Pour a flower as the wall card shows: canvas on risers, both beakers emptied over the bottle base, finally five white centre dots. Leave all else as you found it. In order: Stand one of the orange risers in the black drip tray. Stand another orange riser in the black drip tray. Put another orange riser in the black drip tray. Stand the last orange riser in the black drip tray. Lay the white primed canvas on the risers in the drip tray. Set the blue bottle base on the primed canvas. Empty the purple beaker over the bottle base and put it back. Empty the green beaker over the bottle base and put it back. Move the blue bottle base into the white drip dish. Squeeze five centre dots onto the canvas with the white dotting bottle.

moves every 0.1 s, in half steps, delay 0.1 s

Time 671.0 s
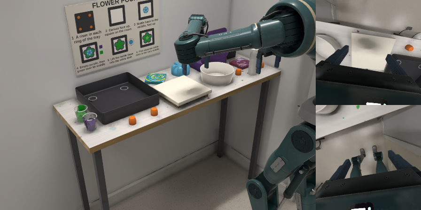C530 R622662601499600500585501553110e663547621 L538654585500600500414500449110e523600512

hold
B501501500
B502503500
B503507501
B505510501
B508513501
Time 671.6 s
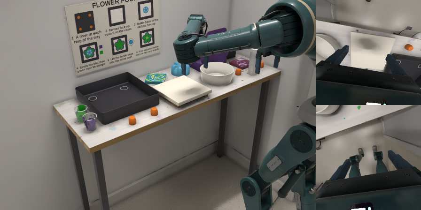C530 R620662600499600500585501553110e660547621 L536654585500600499414500448110e520600512

B510516501
B511520502
B512523502
B514525502
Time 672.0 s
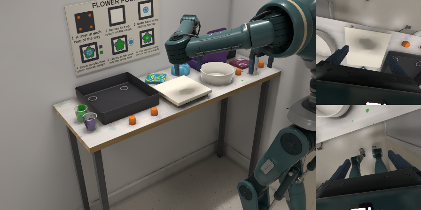C530 R611662600499600500585501553110e650547621 L527654584500600499415500448110e511600511

B516528502
B517530503
B518532503
B519534503
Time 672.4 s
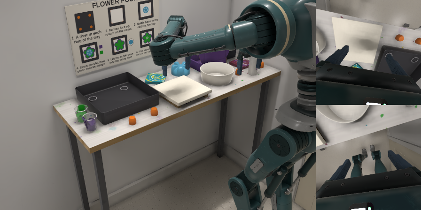C530 R596662599499600500584501554110e635547620 L512654583500600499415500447110e496600509

B520535503
B520537503
B521538503
B522539504
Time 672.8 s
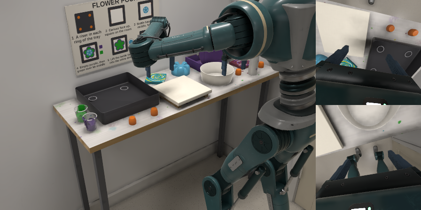C530 R577662598499600500584501554110e616547620 L494654581500600499415500447110e478600507

B522539504
B522540503
B522540503
B522540503
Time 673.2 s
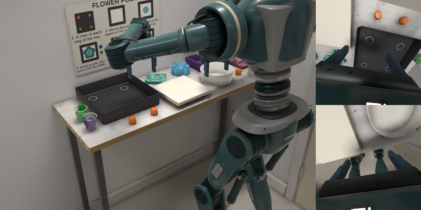C530 R560662597499600500583501555110e601547619 L477654579500600499416500446110e463600505

B522539504
B521537504
B520536503
B520535503
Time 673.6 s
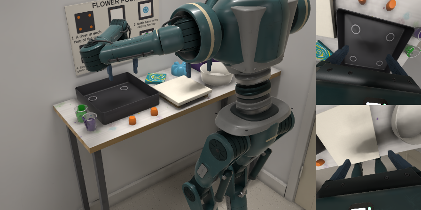C530 R539662595499600500583501556110e580547618 L456654576501600499417500445110e444600502

B519534503
B518531503
B516529502
B515527502
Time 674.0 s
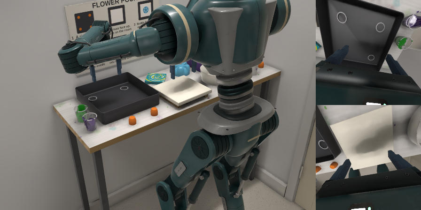C530 R520662593500600500582501557110e559547616 L438654574501600500417500444110e424600500

B513524502
B512521502
B511518502
B509515501
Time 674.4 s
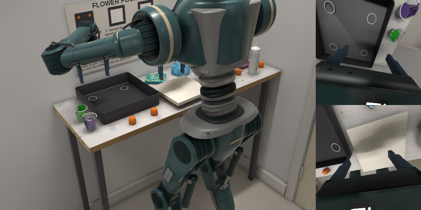C530 R509662592500600500582501557110e550547615 L427654572501600500417500444110e416600498

B506512501
B504509501
B503506501
hold
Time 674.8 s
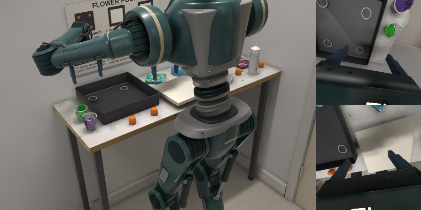C530 R503662591499600500582501558110e543547615 L421654571501600500418500443110e410600497

hold
hold
hold
hold
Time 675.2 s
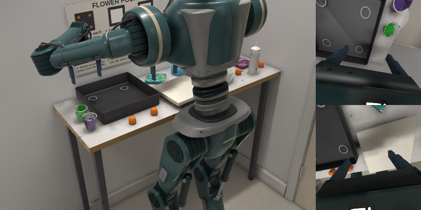C530 R502662591499600500582501558110e543547615 L420654571500600499418500443110e409600497

R522486505500500500460e534500519 L514502496500502500460
R547470516500500500460e578502538 L532504493500506500460
R572456536498498499460e630512554 L556508487500514500460
R589448553497494497460e671526555 L573512483498518499460
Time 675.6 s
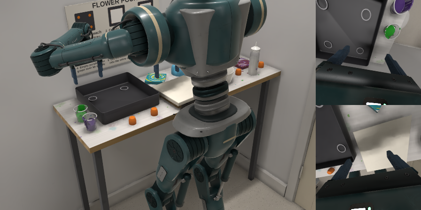C530 R509658594499600500582501558094e558548622 L424655570500600500416500446096e409601497

R594444563494490498465e690544540 L584516482498522499463
R593448570494486495500e686560518 L588518481500524500500
R593452573494484492500e670570496 L589518479500526500500
R593452575492482491500e647570479 L589518479498526499500
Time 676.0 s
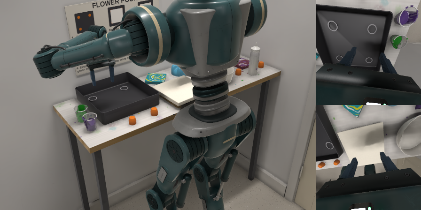C530 R529646608502600496577501564058e598560626 L443658566500600499408500461060e410604499

R596454578492480491500 L589518479497526500500
R597456581492480491500 L589520479497528500500
R594458581491478489500 L589520479498528499500
R595460582492476488500 L589520479498526499500
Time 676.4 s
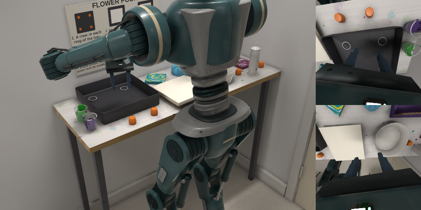C530 R549636625508599491567501574054e620568618 L462662561500600498402500481054e414609506

R597464584492476488500 L589520479498526499500
R600470583493474486500 L589520479498526499500
R603476583492472485500e517502486 L585520481498524499500
R603482583492472485500e511498491 L577518482500520500500
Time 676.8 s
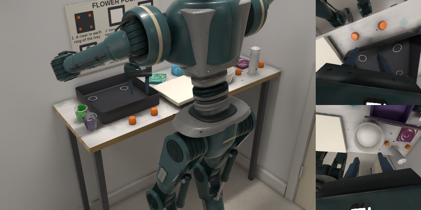C530 R568629641517598488554501584054e626571614 L479666557500600497400500498054e418614514

R605490583495472485500e508502494 L560514486500514500500
R608502580496472483500 L540508490500508500500
R610518574496472483500 L520504496
R608536567495474485500
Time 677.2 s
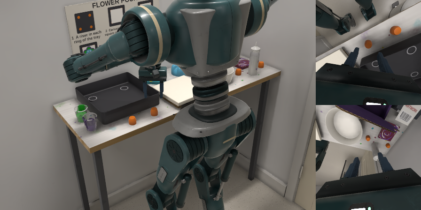C530 R593628660531594488534501594054e629572612 L492669554500600497400500509054e426619522

R603556552498482490500
R599574541501490493500
R591590526e513530491 L500500500
R583600514e509532492 Le500504500
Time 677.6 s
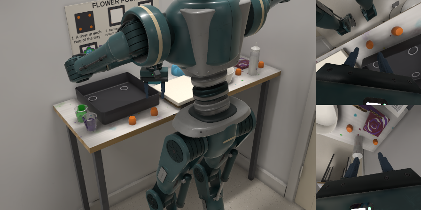C530 R613639669538592490524501597054e631576611 L493669554500600497400500509054e426619522

R577604506
R571600500
R558582500
R544560498
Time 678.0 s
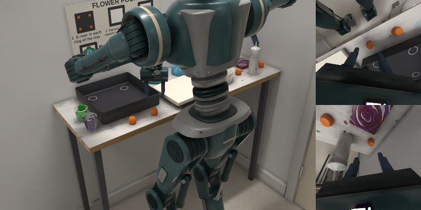C530 R631663670539592490524500597054e631582610 L493669554500600497400500509054e426620522

R521532500
R506510500
hold
hold
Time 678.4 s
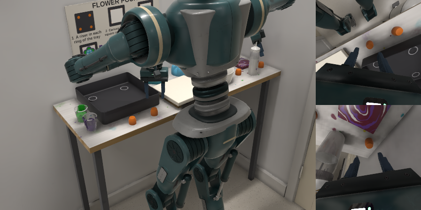C530 R635669670538592491524500597054e631583611 L493669554500600497400500509054e426620522

R503520503 L497520500
R508540507 L497540500
R506554511e470522522 L493554502
R504558514500498500500e468534525 L492560501
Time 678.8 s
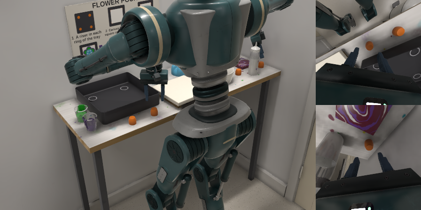C530 R636673671538592491524500597054e629584613 L492673554500600497400500509054e426621521

R505552507e474530517 L493554499500502500500
R506542502 L497546500
R506532500 L500534500
R501522498500500500500 L500524500
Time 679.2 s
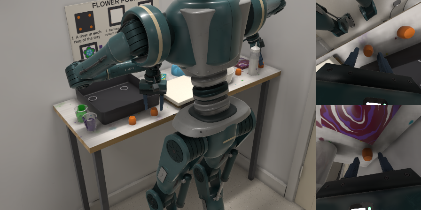C530 R637684672538592491523500597054e623590617 L491684554500600497400500510054e426624518

R500510500 L500510500
hold
hold
L500500500
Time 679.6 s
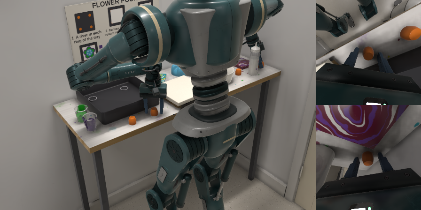C530 R637687672538592491523500597054e622591617 L491688554500600497400500510054e427625517

L500500500500500500472
R498494499
R498490499500500500472
hold
hold
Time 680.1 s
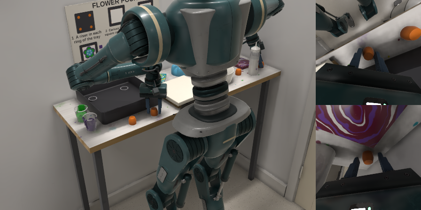C530 R637686672538592491523500597048e622590617 L491688554500600497400500510031e427625517

hold
hold
L500500500500500500495
hold
R500500500500500500495
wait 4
R498474499 L500484500
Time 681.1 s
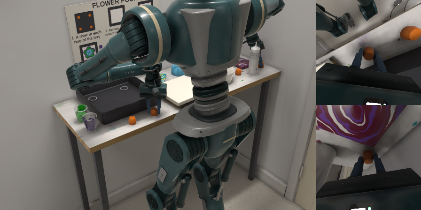C530 R637686672538592491523500597030e622590617 L491688554500600497400500510031e427625517

R498444499 L500466500
R500410500 L496442499
R500390500 L490424499
R500378500 L473418501
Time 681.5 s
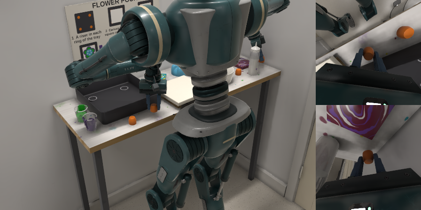C530 R637672672538592491523500597030e631584611 L490678554500600497400500510031e424620519

R498384499 L455426501e468462483
R488404495498494499500 L431442501
R472428489498482499500 L415462501
R443448477500466500500 L409482501
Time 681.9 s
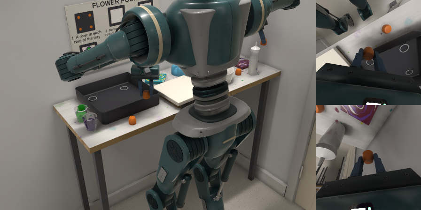C530 R636651672538592492521500598030e636582606 L481665554500600497400500510031e418614515

R412460467499452502500 L406498501
R395470460499446502500 L406510501
R386478457500444500500 L405518503
R382488456498446499500 L411524502
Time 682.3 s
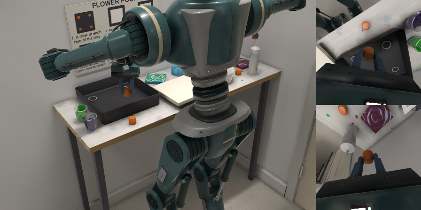C530 R620641665539592505489500599030e640582600 L461664554500600497400500510031e411606500

R379494456497448500500 L419528502
R379498456499448502500 L439528500
R379500456499450502500 L460522500
R378502458499452502500e458488546 L482512500e500500494
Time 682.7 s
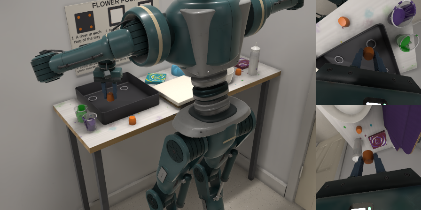C530 R591639654534591522447499585030e636581605 L444670555500600497400500510031e410603490

R379506459497452500500 L494504500e502502501
R378504461499452502500
R379508459499454502500 L500500500
R378510461499456502500
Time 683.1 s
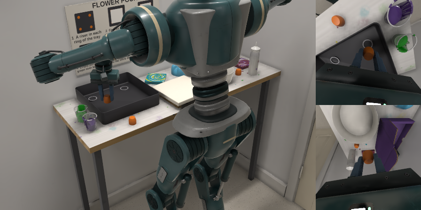C530 R568639647526592530424500565030e627578614 L442671555500600497400500510031e410604490

R377512462499456502500
R380514462499456502500e401492547
R381514463500458500500e398490542
R380516465500460500500
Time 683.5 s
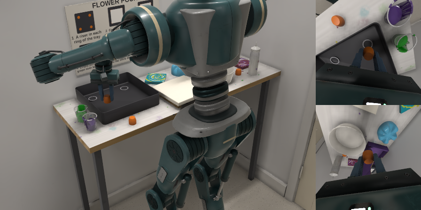C530 R542642638515592537407500536030e608577626 L442671555500600497400500510031e410604490

R378520464500460500500
R380522465499462502500
R380524465499464502500
R378526466500466503500e391512498
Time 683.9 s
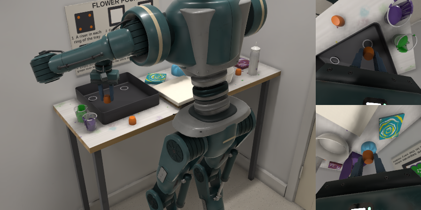C530 R513647629502592539400501505030e578579632 L442671555500600497400500510031e410603490

R378530466502468501500e392512491
R381532469500470500500e395518484
R381536469500474500500
R384542469502484501500
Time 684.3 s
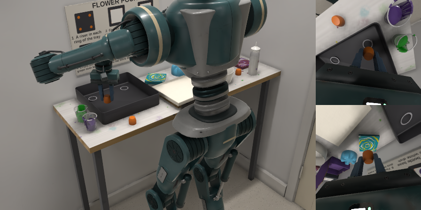C530 R487654621494592538402501481030e554583628 L442671555500600497400500510031e409604490

R386546470
R390552471
R397554472
R419548478
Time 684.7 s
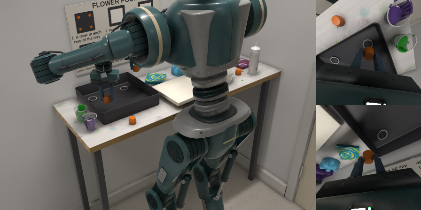C530 R465662615492592538403501477030e537589620 L442671555500600497400500510031e409604490

R444536486
R473520495
R492508501
hold
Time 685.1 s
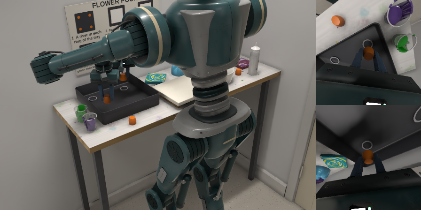C530 R452671611491592539403500477030e526596610 L442671555500600497400500510031e409604490

R502500501
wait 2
R502500501
R502500501
R502500501
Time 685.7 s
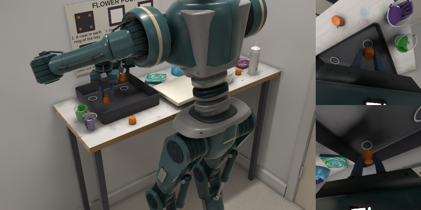C530 R453671611491592539403500477030e526596610 L442671555500600497400500510031e409604490

hold
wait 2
R501520508e498504496 L501524493
R501540514 L503548487
R501550511 L505560491
